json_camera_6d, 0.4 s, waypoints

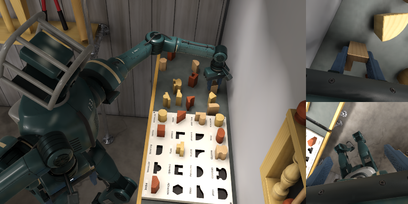R -209 240 802, -1 67 74, -77 46 -43, 110. L 302 -77 1524, 0 67 74, -96 19 -18, 37. Base. Camera 1124, 1 -67 -74
{"right": {"position": [-0.209, 0.240, 0.802], "rotation": [0.634, 0.575, -0.518, -0.774, 0.464, -0.431], "gripper": 0.110}, "left": {"position": [0.302, -0.077, 1.524], "rotation": [0.263, 0.713, -0.650, -0.965, 0.192, -0.180], "gripper": 0.037}, "base": [0.000, 0.000, 0.000]}

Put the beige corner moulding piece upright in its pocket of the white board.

{"right": {"position": [-0.209, 0.241, 0.802], "rotation": [0.634, 0.575, -0.518, -0.774, 0.464, -0.432], "gripper": 0.110}, "left": {"position": [0.294, -0.114, 1.461], "rotation": [0.619, 0.583, -0.527, -0.786, 0.455, -0.420], "gripper": 0.024}, "base": [0.000, 0.000, 0.000]}
